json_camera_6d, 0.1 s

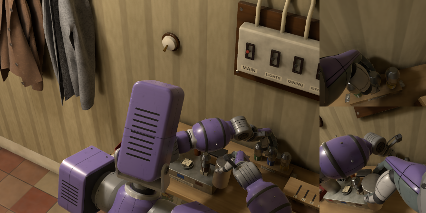R 224 204 1865, -54 29 79, 60 -53 60, 50, tips 15 14 124, 21 77 125, 4 79 125, -13 75 121. L 431 173 2041, 44 81 40, -46 58 -67, 34, tips 15 -22 125, 21 -71 126, 4 -71 125, -13 -68 122. Base. Camera 2335, -4 -77 -64
{"right": {"position": [0.224, 0.204, 1.865], "rotation": [-0.591, -0.799, -0.110, 0.602, -0.527, 0.600], "gripper": 0.050, "thumb": [0.015, 0.014, 0.124], "index": [0.021, 0.077, 0.125], "middle": [0.004, 0.079, 0.125], "ring": [-0.013, 0.075, 0.121]}, "left": {"position": [0.431, 0.173, 2.041], "rotation": [0.774, -0.109, -0.624, -0.460, 0.580, -0.672], "gripper": 0.034, "thumb": [0.015, -0.022, 0.125], "index": [0.021, -0.071, 0.126], "middle": [0.004, -0.071, 0.125], "ring": [-0.013, -0.068, 0.122]}, "base": [0.000, 0.000, 0.000]}

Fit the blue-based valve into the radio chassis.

{"right": {"position": [0.224, 0.204, 1.865], "rotation": [-0.591, -0.799, -0.110, 0.602, -0.527, 0.600], "gripper": 0.034, "thumb": [0.017, 0.049, 0.115], "index": [0.020, 0.057, 0.121], "middle": [0.005, 0.067, 0.122], "ring": [-0.012, 0.070, 0.121]}, "left": {"position": [0.431, 0.173, 2.041], "rotation": [0.774, -0.109, -0.624, -0.460, 0.580, -0.672], "gripper": 0.017, "thumb": [0.018, -0.052, 0.114], "index": [0.020, -0.056, 0.121], "middle": [0.004, -0.066, 0.123], "ring": [-0.013, -0.069, 0.122]}, "base": [0.000, 0.000, 0.000]}
